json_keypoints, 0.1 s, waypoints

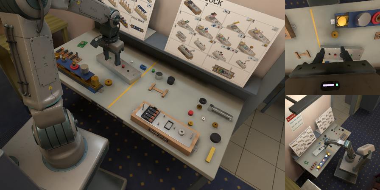R 485 8 158, 8 -1 -100, 24 97 1, 54. Base. Camera -171 -319 745, 65 15 -75, 34 -94 11
{"arm": {"points": [476.1, 9.1, 277.4, 476.6, -28.1, 157.5, 494.0, 43.5, 158.0]}, "base": [0.0, 0.0, 0.000]}

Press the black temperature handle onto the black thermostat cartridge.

{"arm": {"points": [499.1, -49.3, 277.2, 500.7, -86.8, 157.4, 518.2, -15.2, 157.9]}, "base": [0.0, 0.0, 0.001]}
